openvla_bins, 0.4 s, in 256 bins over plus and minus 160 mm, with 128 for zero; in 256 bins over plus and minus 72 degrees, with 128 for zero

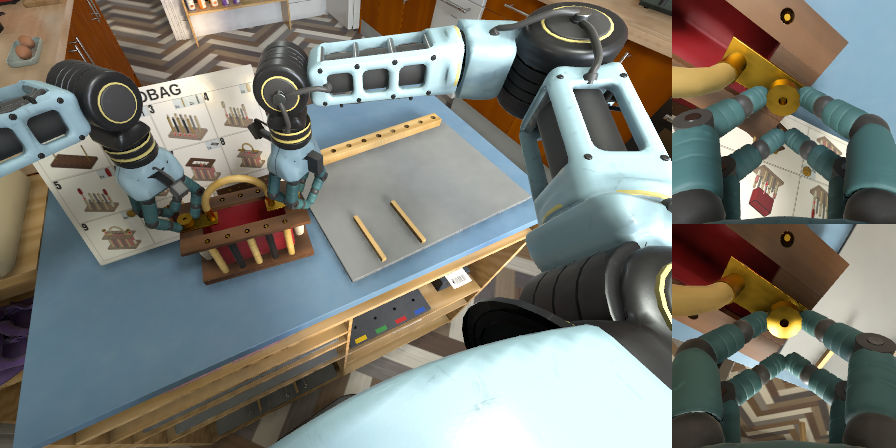R -65 -49 547, 0 58 81, 59 -65 47, 20, tips 18 -18 130, 19 18 131, -19 7 127, -19 -6 127. L -277 -17 522, -1 59 81, -59 65 -48, 19, tips 18 17 131, 19 -18 131, -19 -6 128, -19 7 128. Base. Head -31 54. Camera 559, 0 -59 -81

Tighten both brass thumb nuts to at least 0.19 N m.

130 124 130 128 108 101 63 128 116 131 128 144 132 128 134 129 128 122 129 126 132 124 129 105 96 61 128 139 130 128 113 132 128 122 129 128 134 129 128 128 128 128 128
